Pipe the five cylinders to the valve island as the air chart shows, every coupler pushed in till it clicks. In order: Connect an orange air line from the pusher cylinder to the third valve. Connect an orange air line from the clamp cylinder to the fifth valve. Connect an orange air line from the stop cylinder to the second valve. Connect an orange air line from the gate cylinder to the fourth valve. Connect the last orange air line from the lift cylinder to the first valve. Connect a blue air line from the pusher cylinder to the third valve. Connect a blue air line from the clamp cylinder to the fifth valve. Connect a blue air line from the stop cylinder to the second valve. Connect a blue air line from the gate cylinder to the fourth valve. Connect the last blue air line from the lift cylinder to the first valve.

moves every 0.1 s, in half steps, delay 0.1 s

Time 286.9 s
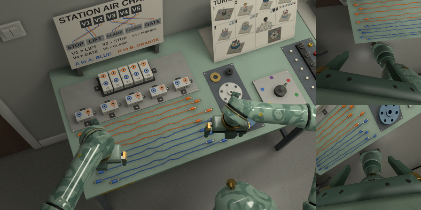C567 R565800348499600500600501504110e637746335 L466785318500600500600500505110e443722249

hold
L499500497
L493502497502500496500
L485506493501500492500
L476512489504502486500e466548478
L475522487504506482500e452572476
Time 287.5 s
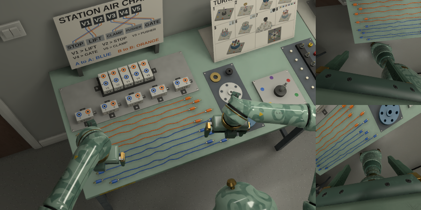C567 R565800348499600500600501504110e637746335 L464786317503600500600497505110e441725248

R499498497 L478532490505510480500e447588481
L485540495504516477500e449598492
L497546503504522477500e452606509
L512550512505528480500e457608527
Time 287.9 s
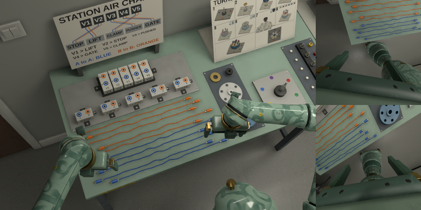C567 R565800348499600500600501504110e637746335 L460793315519598503598481497110e430743244

L526550520503534484500e465602548
L535544525503540488500e476586559
L538536528503540493500e485570568
L538526528503536497500e493554565
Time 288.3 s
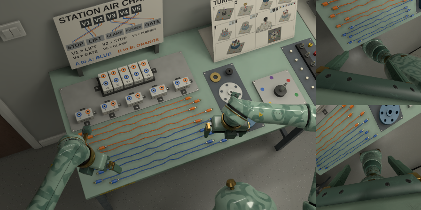C567 R565800348499600500600501504110e637746335 L464803319532595499591469472110e423765253

L533518524504530500500
L526510516504522502500
L516504509502514501500
L507502503e500502511
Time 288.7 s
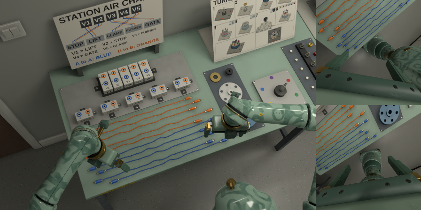C567 R565800348499600500600501504110e637746335 L471808325532594494582469451110e422774265

Le500494500
hold
hold
hold
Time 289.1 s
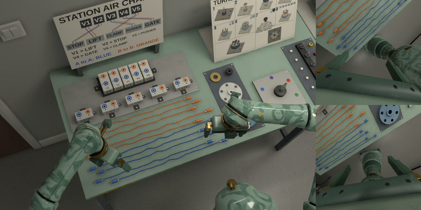C567 R565800348499600500600501504110e637745335 L472808325532594493580469449110e422774267

L503500499
L506504501500504500500
L512510503499510502500
L520518505497516501500e504514530
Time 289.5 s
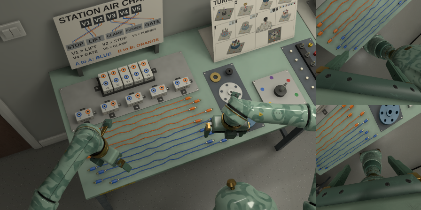C567 R565800348499600500600501504110e637745335 L473809325532595493580469448110e422775267

L528524506497520503500e505512537
L533528508498526505500e510512551
L537530510499532508500e513512559
L539530511497536512500e518504567
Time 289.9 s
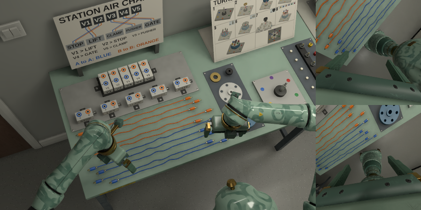C567 R565800348499600500600501504110e637745335 L478814327528595486572470437110e424778276

L539528511497540516500e524494574
L534526511498544523500e530484579
L527522512500546529500e538472581
L516516514500546533500e542456576
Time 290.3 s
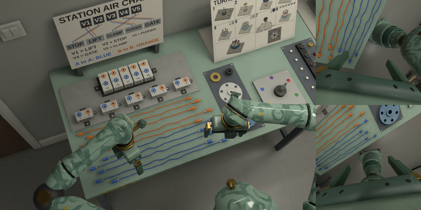C567 R565800348499600500600501504110e637745335 L486821329510597478553476419110e429777292

L502510514501544538500e546444569
L489502519503540543500e549438562
L478492521504536546500e549432551
Re500500500 L468484523504532546500e548430539
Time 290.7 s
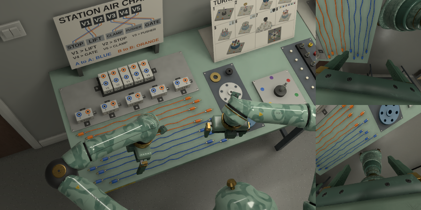C567 R565800348499600500600501504110e637745335 L487823333476595480528487405110e438766307

L462476522504528546500e545428527
L457470522504522544500e542436519
L459468519504516539500e539440511
L464468517503512532500e532448506
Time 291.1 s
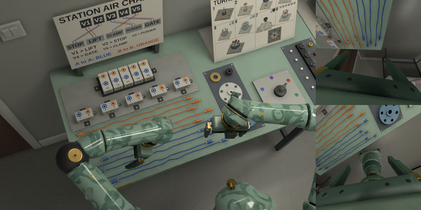C567 R565800348499600500600501504110e637746335 L479818338442581491510496401110e448751313

L473472512503508523500e525462503
L481480507502504516500e517476501
L490490502500502509500e509486500
hold
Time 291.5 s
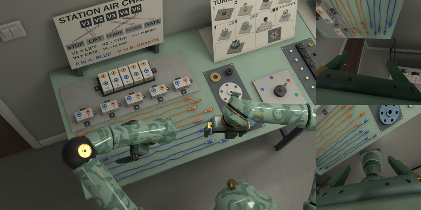C567 R565800348499600500600501504110e637745335 L473812341428569497504500400110e454743314

hold
L501500498
hold
hold
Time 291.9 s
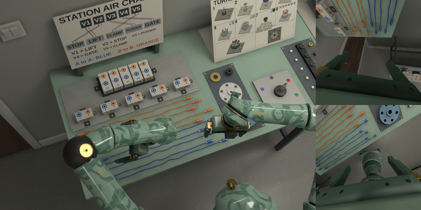C567 R565800348499600500600501504110e637745335 L472812341427568497504500400110e454742314

R499500497499500502500
R494500493498502504500e503498499
R490502489495504506500e501496498
R485502484491506509500e505498498
R481502483490510513500e505498498
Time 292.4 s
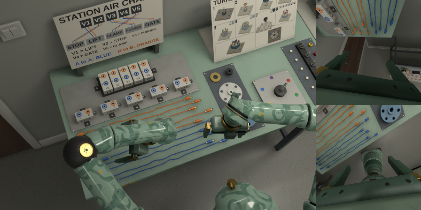C567 R564800347497600498600503503110e637745335 L472812341427568497504500400110e454742314

R475502478486512516500e505498498
R469500471483514519500e510500498
R466496469479518521500e510500498
R460492467476524524500e508498497
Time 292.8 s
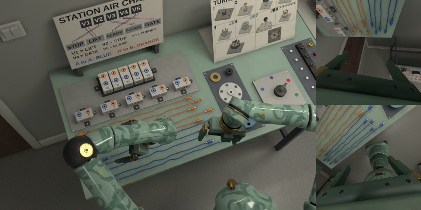C567 R559801342485598489599514493110e638745334 L472812341427568497504500400110e454742314

R454488466472528527500e512500497
R449480466469532530500e515500496
R446472469464538532500e515500496
R442464474457546531500e515500496
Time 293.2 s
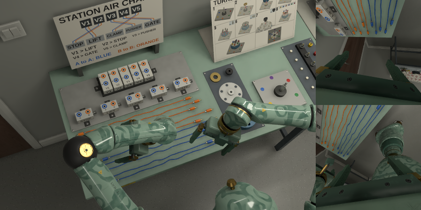C567 R549798335463590475591529469110e640744333 L472812341427568497504500400110e454742314

R439456484453552531500e516496494
R442450498450556532500e516498494
R445442515446562533500e520500494
R450440532440568532500e519498493
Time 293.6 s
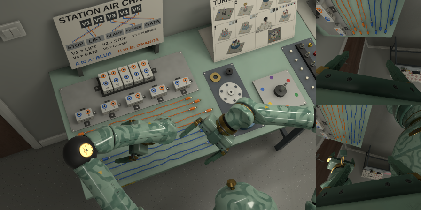C567 R536789331434568468565529429110e642743332 L472812341427568497504500400110e454742314

R459442552436574530500e517496492
R472448573433578527500e520502494
R489458594429582527500e520502494
R507474611427586526500
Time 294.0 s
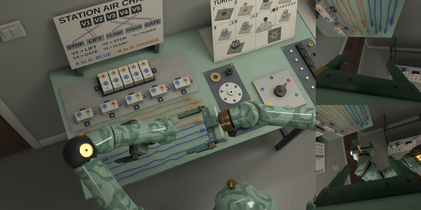C567 R527777342409539486514496401110e646742331 L472812341427568497504500400110e454742314

R529492621428590523500
R552512622429594521500
R577534620431596517500e518496490
R602554610433596513500e518498490
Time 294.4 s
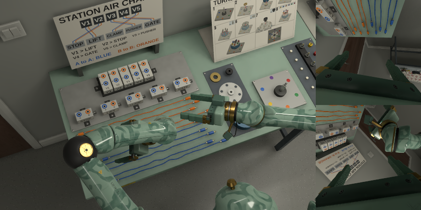C567 R532775367409527530459443428110e650742329 L472812341427568497504500400110e454742314

R621570592437596509500e515498491
R636582568444596503500e517500492
R646586542449594497500e514500493
R654588514451590491500e512498492
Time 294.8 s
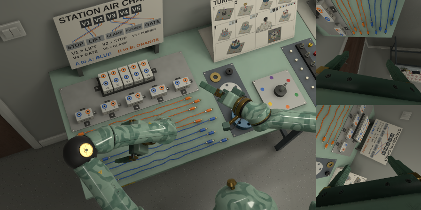C567 R557789387442545568439421501110e654742327 L472812341427568497504500400110e454742314

R654582488456584485500e512498492
R651574467462578478500e510498493
R642562448463570475500e507498494
R633550435465564471500e507496494
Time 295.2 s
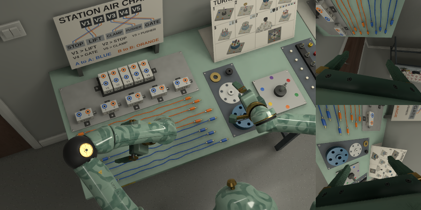C567 R589807387492572569452436561110e657743325 L472812341427568497504500400110e454742314

R622536428467556470500e504498495
R611524423470550469500e506502496
R598512424473542468500e506500496
R586504427473536468500e503498497
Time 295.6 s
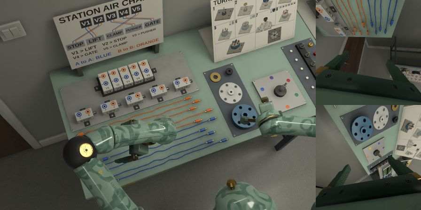C567 R616816372533583545474462589110e660743324 L472812341427568497504500400110e454742314

R572496434476530470500e503500499
R562490440477524472500e503498497
R552488447480518476500e503500497
R545486454484514477500e501500498
